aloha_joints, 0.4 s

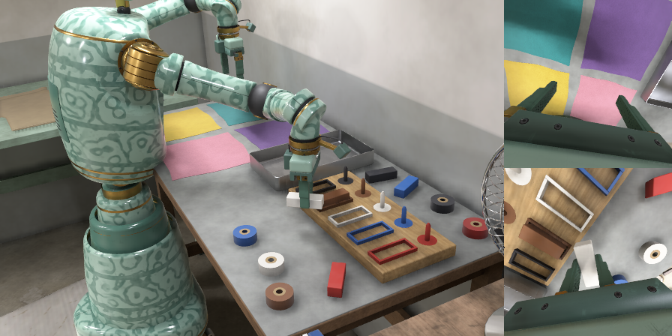R joints 78 20 80 89 63 134 67, 324 -654 82, -1 0 -100, -65 -76 1, 27. L joints 115 7 -89 102 -112 110 -120, 411 -38 201, 0 0 -100, 0 -100 0, 110. Torso joints 253. Base. Camera -167 -1555 689, 34 83 -45, 91 -41 -8
[2.002, 0.127, -1.545, 1.783, -1.963, 1.919, -2.099, 1.00, 1.368, 0.345, 1.404, 1.551, 1.099, 2.343, 1.169, 0.25, 0.253, 0.000, 0.000, 0.000]

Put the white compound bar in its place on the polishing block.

[2.002, 0.127, -1.544, 1.783, -1.963, 1.919, -2.099, 1.00, 1.392, 0.384, 1.378, 1.403, 1.154, 2.292, 1.040, 0.00, 0.253, 0.000, 0.000, 0.000]
